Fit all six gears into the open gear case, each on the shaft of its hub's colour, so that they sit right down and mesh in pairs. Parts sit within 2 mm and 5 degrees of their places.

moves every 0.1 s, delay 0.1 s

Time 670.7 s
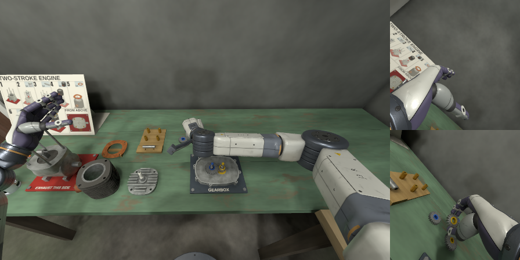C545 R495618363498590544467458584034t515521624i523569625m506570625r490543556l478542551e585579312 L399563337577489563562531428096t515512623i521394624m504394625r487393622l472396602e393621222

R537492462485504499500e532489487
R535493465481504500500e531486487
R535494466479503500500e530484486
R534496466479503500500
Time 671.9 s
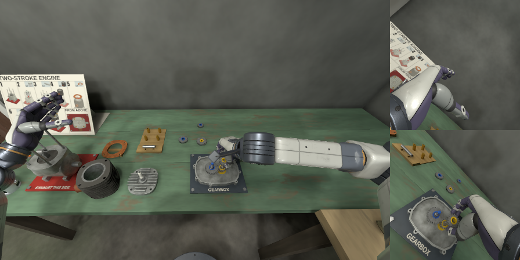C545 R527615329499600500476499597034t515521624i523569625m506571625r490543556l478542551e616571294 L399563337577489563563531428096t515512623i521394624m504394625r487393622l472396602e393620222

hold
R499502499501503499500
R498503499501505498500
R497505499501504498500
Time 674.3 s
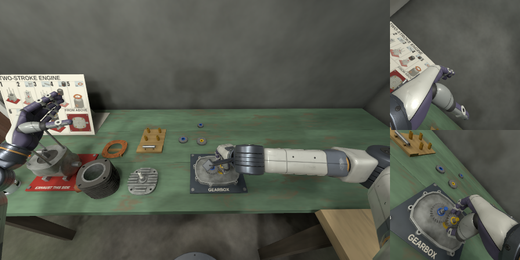C545 R526625329502600501481499598039t515518624i524571625m506573625r490543556l478542551e614576295 L399563337577489563563531428096t515512623i521394624m504394625r487393622l472396602e393621222

Ri500503500r500499502l500500503
Rt501500500r500498506l500499504
R500495500500500501500t500498500i500504500m500503500r500498504l501498506
R500485500t500498500r500498506l501499503
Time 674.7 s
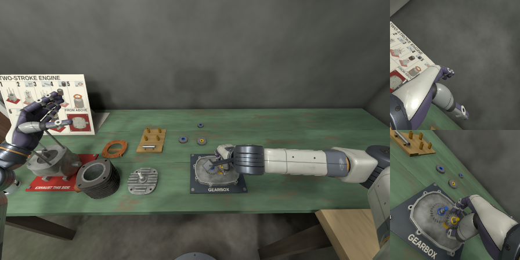C545 R526625329502600501481499598045t515516624i524576625m506576626r490542558l478541553e614576295 L399563337577489563563531428096t515512623i521394624m504394625r487393622l472396602e393621222

R496476503502500501500t500494500i500507500m500506500r500499505l500500502
R489472508504499499500i500505500l500500502
R479476515508498497500e477490523
R470486522512497495500t500499500r500500501
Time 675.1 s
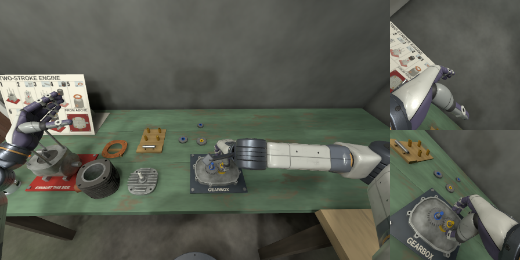C545 R524617330501600504481496598055t515512624i524582625m506582626r490540565l478540557e612573298 L399563337577489563563531428096t515512623i521394624m504394625r487393622l472396602e393621222

R465497526515496493500r500500501
R464503525517495493500l501499501
R466506524518494494500
R467507524518494494500e466506516
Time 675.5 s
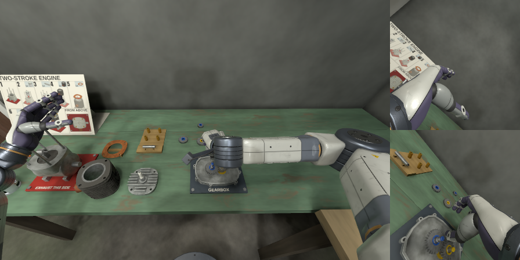C545 R512614340509597523475480595057t515511624i524583625m506583626r490540566l478540559e598573308 L399563337577489563563531428096t515512623i521394624m504394625r487393622l472396602e393621222

R466508526517494494500e465504515
R462509528516494495500e464504514
R460509530511494497500e465505511
R461508532506494499500e467503509
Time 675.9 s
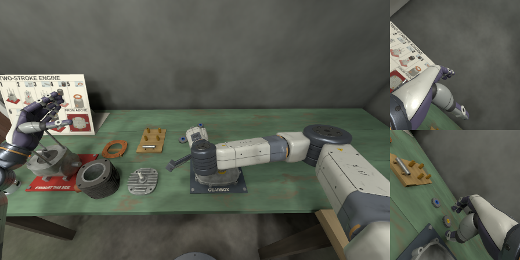C545 R498617351513588546465461585057t515511624i524583625m506583626r490540566l479539559e584575314 L399563337577489563563531428096t515512623i521394624m504394625r487393622l472396602e393621222

R466507528502495500500e472501507
R474506522
R483503514500498501500
hold
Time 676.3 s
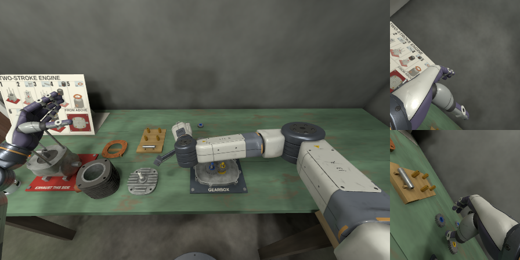C545 R484620362512585551459457580057t515511624i524583625m506583626r490540566l479539559e572576317 L399563337577489563563531428096t515512623i521394624m504394625r487393622l472396602e393620222

hold
hold
hold
R501503505496500501500
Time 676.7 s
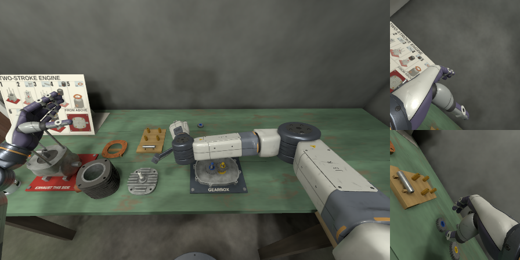C545 R482620364510585551458457580057t515511624i524583625m506583626r490540566l479539559e570576317 L399563337577489563563531428096t515512623i521394624m504394625r487393622l472396602e393621222

R502506510491500502500
R503509513486500503500
R503509513483500503500
R503510513482500504500
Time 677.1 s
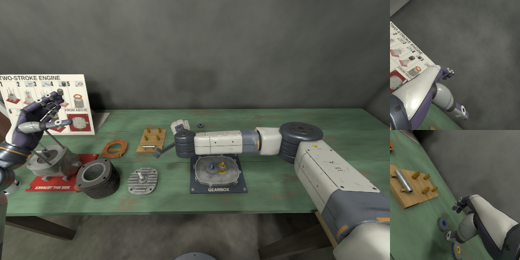C545 R482622367509590542459465584057t515511624i524583625m506583626r490540566l479539559e571576317 L399563337577489563563531428096t515512623i521394624m504394625r487393622l472396602e393621222

R503509512482500504500e502494501
R503510511483500504500e500495501
R502509510484500504500e498497501
R501510508486500504500e496501501
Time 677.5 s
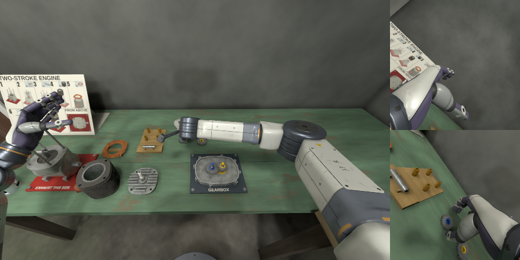C545 R484627371504598518460485591057t515511624i524583625m506583626r490540566l479539559e572575317 L399563337577489563563531428096t515512623i521394624m504394625r487393622l472396602e393621222

R501511506489500503500e497502500
R501512503493500502500
R501513501496500501500t500505500i500495500m500495500
R500513500
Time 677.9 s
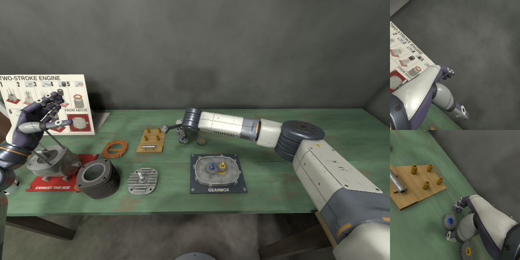C545 R484631372500600502461498592057t515511624i524583625m506583626r490540566l479539559e571575317 L399563337577489563563531428096t515512623i521394624m504394625r487393622l472396602e393621222

R500510500t500505500i500495500m500495500
R500506500t500504500i500495500m500495500
Rt500504500i500495500m500495500
Ri500495500m500494500
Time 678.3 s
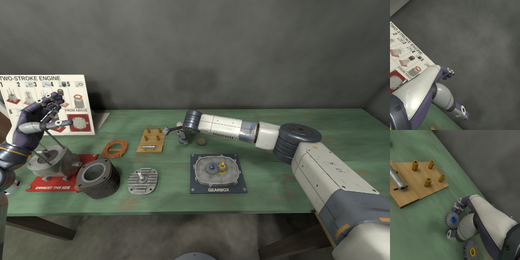C545 R484635373500600501461499592047t515515624i524577625m506577626r490540566l479539559e570577317 L399563338577489563563531428096t515512623i521394624m504394625r487393622l472396602e393621222

Rt501500500i499500500m500499500
Rt501506499i500499500m500497499r500500499
Rt501512498i500496499m500495498r500500497l500500498
Rt501516498i500493499m500493498l501500497
Ri499494499r500500497
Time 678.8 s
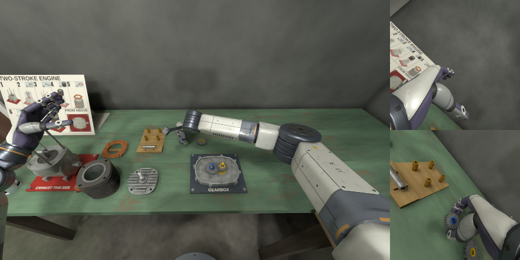C545 R484635373500600501461499592044t515515624i524574625m506575625r490540565l479539559e570577317 L399563338577489563563531428096t515512623i521394624m504394625r487393622l472396602e393621222

Rt501516498i499494499m500493498r500500497l501501497
R501497501m500492498r500500497
R501488500r500500497l500500498
R505475494503500500500r500501497l500500498
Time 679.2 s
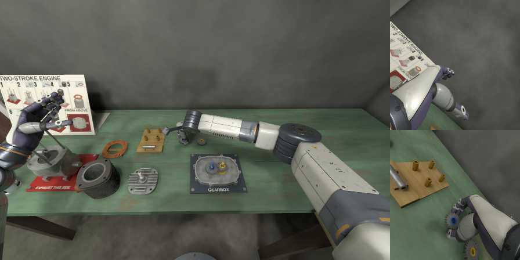C545 R484635372500600500461500592042t515516624i524573625m507574625r490540561l479540555e570577317 L399563337577489563563531428096t515512623i521394624m504394625r487393622l472396602e393621222

R512466481508500498500
R519466470514501497500r500501497l500501498e529484497
R524473463517501496500e532488494
R528481458515500496500
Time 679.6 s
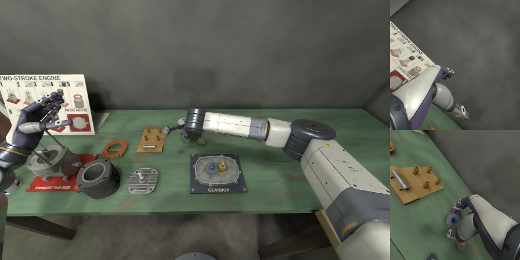C545 R488623366502599511461491592042t515517624i524573625m507574625r490541558l479540553e578573317 L399563337577489563562531428096t515512623i521394624m504394625r487393622l472396602e393621222

R531485455510500497500r500501499l500501499
R532487455501501499500
R532490457491501502500e534491485
R531493460484500503500r499501499
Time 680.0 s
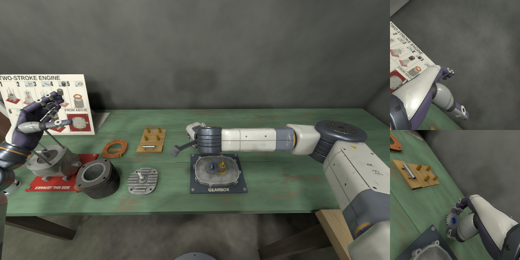C545 R500616350505597525461479590042t515517624i524573625m507574625r490542557l478541551e591571312 L399563337577489563563531428096t515512623i521394624m504394625r487393622l472396602e393621222

R531496461482500504500
R528499464484500503500
R522501470490500502500
R514502481
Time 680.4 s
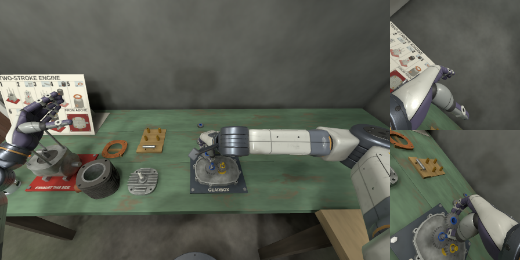C545 R512614334500600504462496592042t515517624i524573625m507574625r490542556l478542551e605568305 L399563337577489563562531428096t515512623i521394624m504394625r487393622l472396602e393621222

R507502491
hold
hold
hold
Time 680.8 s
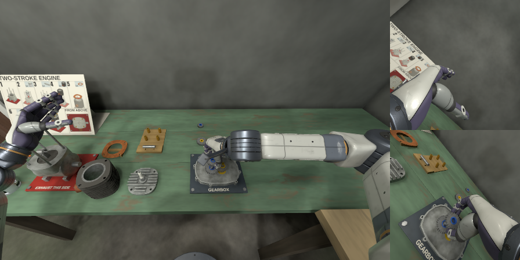C545 R516615329500600500462500592042t515517624i524573625m507574625r490542556l478542551e610568301 L399563337577489563563531428096t515512623i521394624m504394625r487393622l472396602e393621222

R499502500
R499504499500499500500
R499506499
R500505500
R500506500
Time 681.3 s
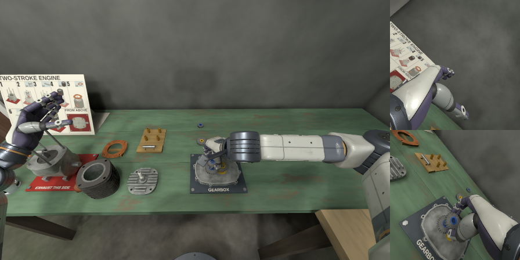C545 R516616328500600500461500592042t515517624i524573625m507574625r490542556l478542551e610569301 L399563337577489563563531428096t515512623i521394624m504394625r487393622l472396602e393621222

R500506500
R500508500
R500509500
R500510500
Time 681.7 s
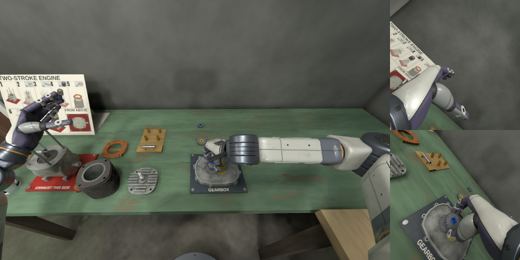C545 R516619328500600500461500592042t515517624i524573625m507574625r490542556l478542551e610571301 L399563337577489563563531428096t515512623i521394624m504394625r487393622l472396602e393621222

R500510500
R500509500
R500508500
R500506500
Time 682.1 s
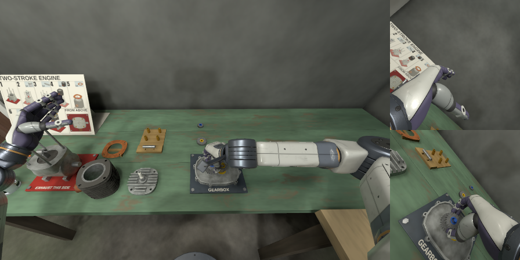C545 R516623328500600500461500592042t515516624i524573625m507574625r490542556l478542551e609573300 L399563337577489563563531428096t515512623i521394624m504394625r487393622l472396602e393621222

R500504500
Re500497501
hold
hold
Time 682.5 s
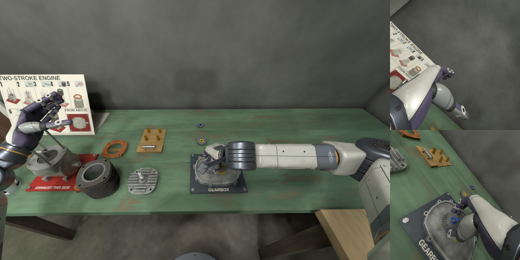C545 R516625328500600500461500592042t515516624i524573625m507574625r490542556l478542551e609574300 L399563337577489563563531428096t515512623i521394624m504394625r487393622l472396602e393621222

hold
Rt501508499i500497499m499496499
Rt500501500i500500501m500499500
Rt500498500i500502500m500502500
Rt500496500i500504500m501504500
Rt500496500i500504500m500504500
Ri500503500m500503500
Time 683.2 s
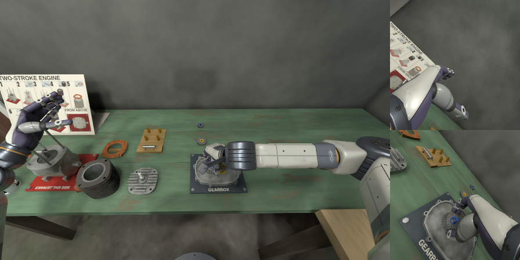C545 R516625328500600500461500592049t515513624i524576625m507577625r490542556l478542551e610573300 L399563337577489563563531428096t515512623i521394624m504394625r487393622l472396602e393621222

Rt500499500i500503500m500502500r500500503l500499501
Rt500501500r500499504l501498505
R500495500t500499500i500504500m500504500r500498507l500499504
R500484500r500500504l500499503
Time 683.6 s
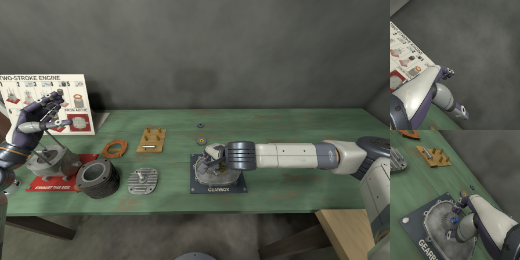C545 R516625328500600500461500592053t515512624i524580625m507580625r490542559l478540554e609573300 L399563337577489563563531428096t515512623i521394624m504394625r487393622l472396602e393621222

R498474506502500499500t501503500i500498500m499498500r500499506l501499505
R495471518505500497500t501509500i500495500m499494500r500500503l501499503
R492477530509500494500t500505500m500495500r500499503l501500503
R490488539514500492500t500505500e478490518
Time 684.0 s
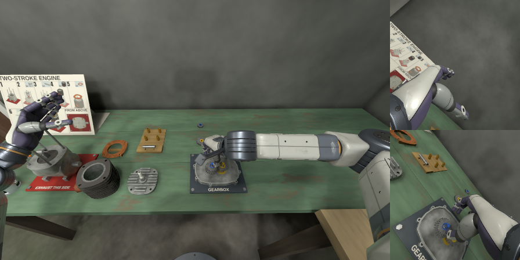C545 R515615333502600505461496592047t515516624i524578625m506578625r490541565l479539559e608569303 L399563338577489563563531428096t515512623i521394624m504394625r487393622l472396602e393621222

R489498543518500491500t500499500
R489504542519500490500t500499500
R490507542519500490500
R489508543519501490500e473504514
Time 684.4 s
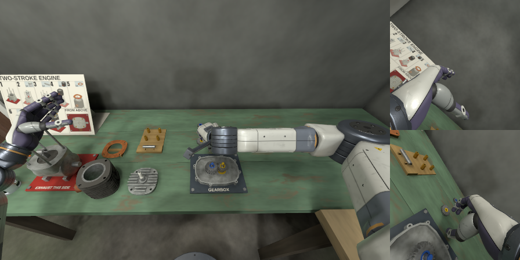C545 R511614351515595528460480589045t515517625i524577625m507577625r490540566l479539559e599567309 L399563337577489563563531428096t515512623i521394624m504394625r487393622l472396602e393621222

R488509547517501492500
R487509553513500494500
R488510556508500496500
R489509557e475501509
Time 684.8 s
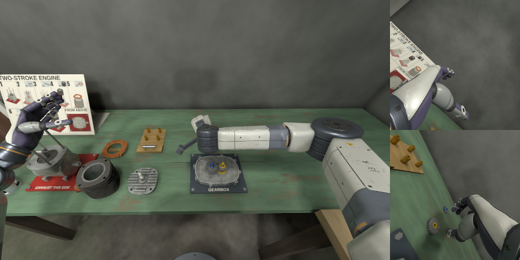C545 R506617371525585546458467584046t515516624i524577625m507577625r490540566l479539560e588569314 L399563337577489563563531428096t515512623i521394624m504394625r487393622l472396602e393620222

R490507551e476499508
R492505540e480500506
R495504525e488502503
R498502511
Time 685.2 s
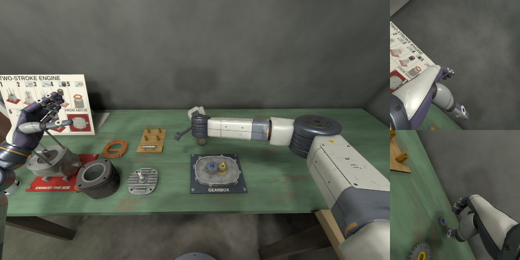C545 R502620390526584548457466584046t515516624i524577625m507577625r490540566l479539560e578570317 L399563337577489563563531428096t515512623i521394624m504394625r487393622l472396602e393621222

hold
hold
hold
R502503505496500502500
R504506509492500505500
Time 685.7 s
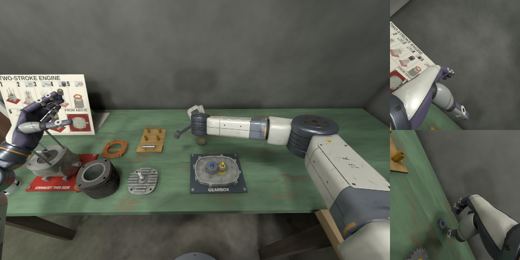C545 R502620391525584548457465584046t515516624i524577625m507577625r490540566l479539560e577570318 L399563337577489563563531428096t515512623i521394624m504394625r487393622l472396602e393621222

R507508513487500507500
R507509513485500508500
R507509513483500509500
R506509511483500510500
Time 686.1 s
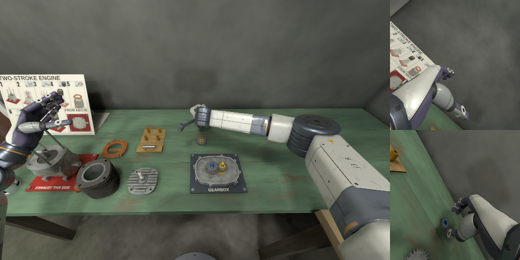C545 R504623395518592534460476588046t515516624i524577625m507577625r490540566l479539560e577570317 L399563337577489563563531428096t515512623i521394624m504394625r487393622l472396602e393621222

R505509510484500510500
R505510509485500509500
R503511508487500507500
R503511506489500506500
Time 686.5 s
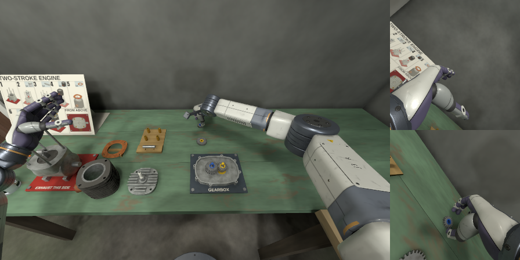C545 R506627398506599512462491592046t515516624i524577625m507577625r490540566l479539560e576570318 L399563337577489563563531428096t515512623i521394624m504394625r487393622l472396602e393621222

R502513504493500504500e493503501
R501514502496500502500t500505500i500495500m500495500
R500513500
R500510500t500505500i500495500m500495500
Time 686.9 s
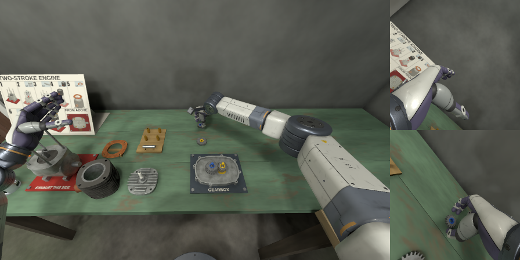C545 R506632400500600501462500593044t515517625i524576625m507576625r490540566l479539560e573571318 L399563337577489563563531428096t515512623i521394624m504394625r487393622l472396602e393620222

Rt500504500i500495500m500495500
Rt500505500i500495500m500495500
Ri500495500m500495500
Rt500501500i500495500m500501500
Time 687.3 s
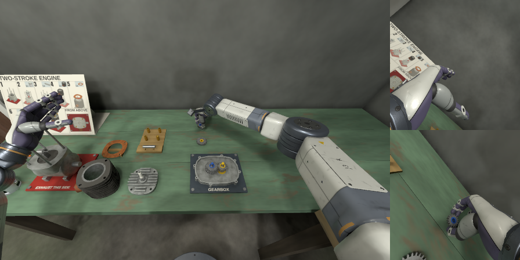C545 R506634400500600500462500593034t515521625i524569625m507570626r490540566l479539560e572573318 L399563338577489563563531428096t515512623i521394624m504394625r487393622l472396602e393621222

Rt500507499i500498500m500498499r500500499
Rt501513497i499497499m500495498r500500497l500500498
Rt501518496i499494498m499492498l501500497
Rt501515497r500500497
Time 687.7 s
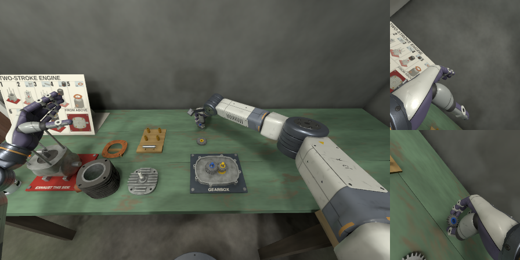C545 R506634400500600500462500593031t515522625i524567626m507569625r490540565l479539559e572572318 L399563338577489563563531428096t515512623i521394624m504394625r487393622l472396602e393621222

Rt501515497i499492498m500492498r500500497l501501497
R501498500i499493498r500500497
R501489500r500500497l500500498
R501478493502501499500r500501497l500500498
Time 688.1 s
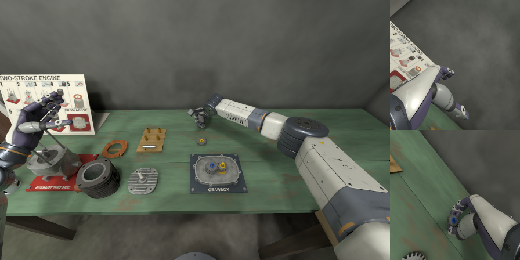C545 R506634400500600500462500593029t515523624i524567625m507569625r490540561l479540555e572572318 L399563337577489563563531428096t515512623i521394624m504394625r487393622l472396602e393621222

R502468480506500497500
R503469465510500494500r500501497l500501498
R504475456514500492500
R504484452516500491500e530493490
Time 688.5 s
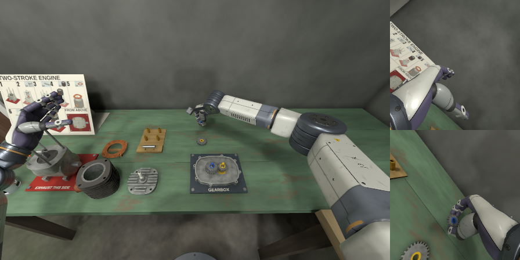C545 R507624393504600508462494592029t515523624i524567625m507568625r490541558l478540553e581567317 L399563337577489563563531428096t515512623i521394624m504394625r487393622l472396602e393620222

R504489449517500491500r500501499l500501499e524495491
R505491448513500493500
R505492446508500495500
R507492447501500499500m499492497r500501499
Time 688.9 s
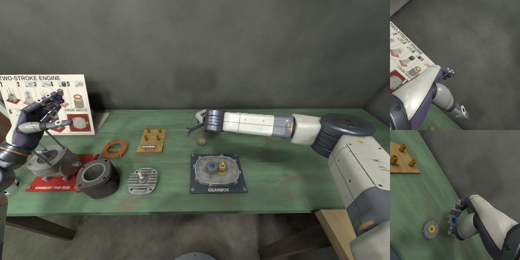C545 R509618374515595529461479590029t515523624i524567625m507568625r490542557l478542552e591566313 L399563337577489563562531428096t515512623i521394624m504394625r487393622l472396602e393621222

R507492448492499503500e520496490
R508492451485499507500e523492488
R507493453483500508500e522493488
R507497454483500508500e521496487
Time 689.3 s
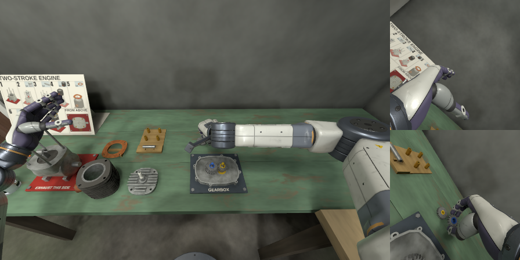C545 R512615353511597523461483590029t515523624i524566625m506568625r490542556l478542551e600565309 L399563337577489563563531428096t515512623i521394624m504394625r487393622l472396602e393621222

R507500453484500508500
R506501457487500506500
R505502466492500504500
R503502478
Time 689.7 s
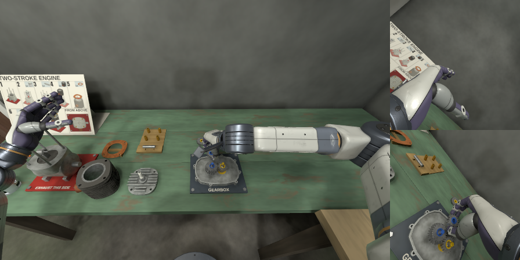C545 R515614334501600503462498593029t515523624i524566625m506568625r490542556l478542551e608565304 L399563337577489563563531428096t515512623i521394624m504394625r487393622l472396602e393621222

hold
hold
hold
R499503500501499498500
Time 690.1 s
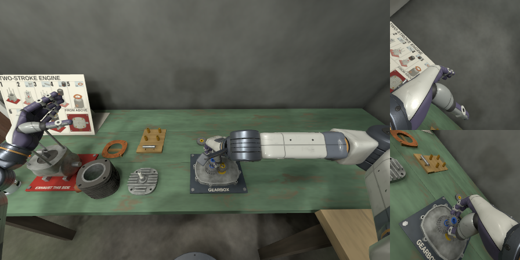C545 R516615328500600500462500593029t515523624i524566625m506568625r490542556l478542551e609566302 L399563337577489563563531428096t515512623i521394624m504394625r487393622l472396602e393621222

R499505499501499496500
R499507499501499497500
R500506500
R500506500
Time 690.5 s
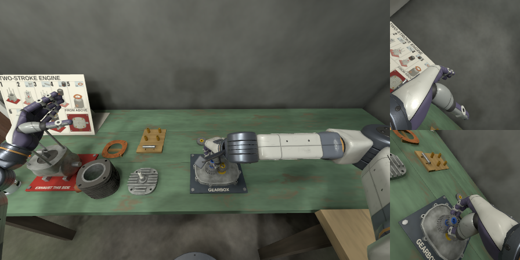C545 R516617328503600501461500592029t515523624i524566625m506568625r490542556l478542551e608566303 L399563337577489563563531428096t515512623i521394624m504394625r487393622l472396602e393621222

R500505500
R500506500
R500507500
R500508500
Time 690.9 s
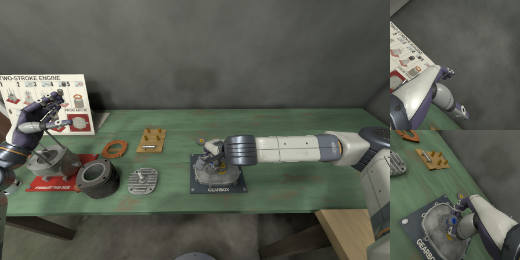C545 R516619328503600501461500592029t515523624i524566625m506568625r490542556l478542551e608568303 L399563337577489563563531428096t515512623i521394624m504394625r487393622l472396602e393621222

R500507500
R500505500
R500503500
R500502500
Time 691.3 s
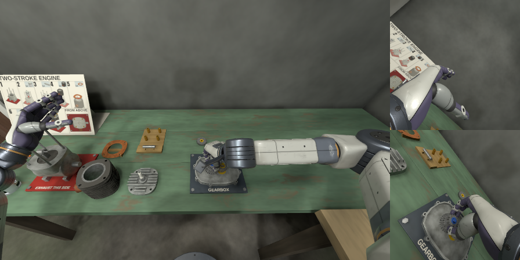C545 R516622328503600501461500592029t515523624i524566625m506568625r490542556l478542551e608569303 L399563337577489563563531428096t515512623i521394624m504394625r487393622l472396602e393621222

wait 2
Rt501508498i499497499m500496499
Rt500501500i500500501m500500501
Rt500498500i500502500m500502500
Rt500496500i500504500m500504500
Rt500496499i500507499m500505499r500499502l500499501
